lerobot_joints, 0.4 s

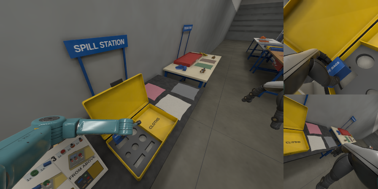R joints 65 71 -28 127 -104 99 -136, 400 -335 468, 0 0 -100, 100 0 0, 96, tips 15 -12 123, 21 106 124, 4 106 125. L joints 58 34 -88 107 30 -107 131, 418 211 133, 0 0 -100, -53 -85 0, 38, tips 16 -18 124, 21 -71 125, 4 -72 125. Torso joints 450. Base. Camera 115 15 701, 79 14 -60, 17 -99 0
{"right_j1.pos": 65.0, "right_j2.pos": 71.0, "right_j3.pos": -27.9, "right_j4.pos": 126.6, "right_j5.pos": -104.4, "right_j6.pos": 99.4, "right_j7.pos": -135.9, "right_grip.pos": 100, "right_thumb_x.pos": 15.0, "right_thumb_y.pos": -12.0, "right_thumb_z.pos": 123.1, "right_index_x.pos": 21.2, "right_index_y.pos": 105.6, "right_index_z.pos": 124.3, "right_middle_x.pos": 4.0, "right_middle_y.pos": 106.3, "right_middle_z.pos": 125.3, "left_j1.pos": 58.3, "left_j2.pos": 34.5, "left_j3.pos": -88.3, "left_j4.pos": 107.2, "left_j5.pos": 30.4, "left_j6.pos": -106.8, "left_j7.pos": 130.6, "left_grip.pos": 40, "left_thumb_x.pos": 15.7, "left_thumb_y.pos": -17.9, "left_thumb_z.pos": 124.3, "left_index_x.pos": 21.4, "left_index_y.pos": -71.3, "left_index_z.pos": 125.3, "left_middle_x.pos": 4.2, "left_middle_y.pos": -71.5, "left_middle_z.pos": 125.0, "t1.pos": 450.1, "forward.pos": 0.0, "left.pos": 0.0, "turn_left.pos": 0.0}

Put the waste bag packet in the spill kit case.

{"right_j1.pos": 65.1, "right_j2.pos": 71.0, "right_j3.pos": -27.9, "right_j4.pos": 126.7, "right_j5.pos": -104.4, "right_j6.pos": 99.4, "right_j7.pos": -135.9, "right_grip.pos": 100, "right_thumb_x.pos": 15.0, "right_thumb_y.pos": -12.0, "right_thumb_z.pos": 123.1, "right_index_x.pos": 21.2, "right_index_y.pos": 105.6, "right_index_z.pos": 124.3, "right_middle_x.pos": 4.0, "right_middle_y.pos": 106.3, "right_middle_z.pos": 125.3, "left_j1.pos": 55.3, "left_j2.pos": 32.4, "left_j3.pos": -91.0, "left_j4.pos": 100.8, "left_j5.pos": 27.9, "left_j6.pos": -102.0, "left_j7.pos": 133.0, "left_grip.pos": 24, "left_thumb_x.pos": 16.5, "left_thumb_y.pos": -33.3, "left_thumb_z.pos": 121.4, "left_index_x.pos": 21.1, "left_index_y.pos": -61.5, "left_index_z.pos": 123.3, "left_middle_x.pos": 4.3, "left_middle_y.pos": -65.2, "left_middle_z.pos": 123.2, "t1.pos": 449.8, "forward.pos": 0.0, "left.pos": 0.0, "turn_left.pos": 0.0}
